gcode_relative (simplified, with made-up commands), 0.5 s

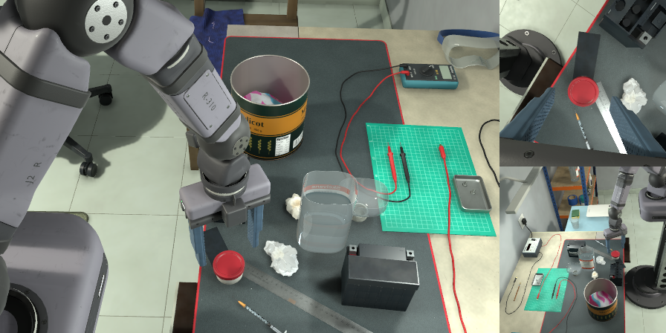R 302 261 85, 0 0 -100, 90 43 0, 84. Camera 350 -244 861, -2 66 -75, 100 3 1

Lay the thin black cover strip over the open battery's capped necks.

G91 G1 X0.6 Y0.8 Z-53.3 A0.0 B0.0 C0.0 S78.0
